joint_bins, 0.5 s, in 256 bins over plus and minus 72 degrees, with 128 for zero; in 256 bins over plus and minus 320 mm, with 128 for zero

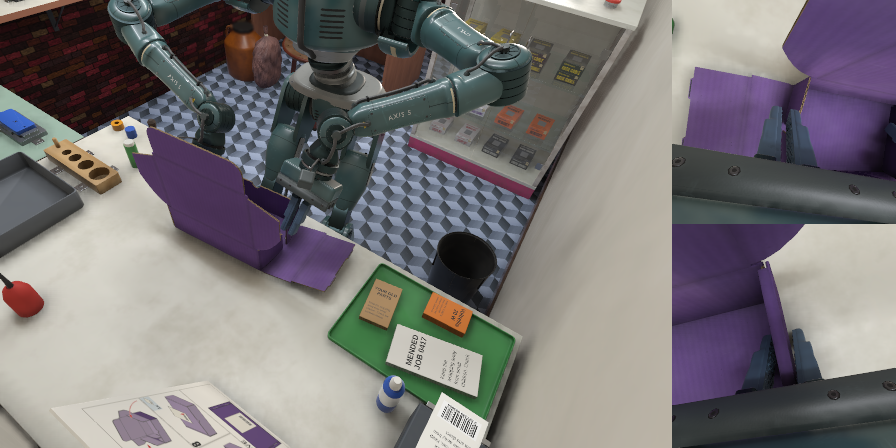R joints 81 20 -108 94 46 -70 91, 534 -62 823, 52 -6 -85, -5 -100 4, 20. L joints 98 50 -112 106 70 -51 61, 538 198 909, 45 -16 -88, -9 -99 14, 7. Torso joints 381. Base. Camera 977 467 1495, -62 -25 -74, -45 89 8

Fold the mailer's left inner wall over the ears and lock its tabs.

128 128 128 128 128 128 128 46 104 148 149 86 211 126 21 1 128 128 128 128
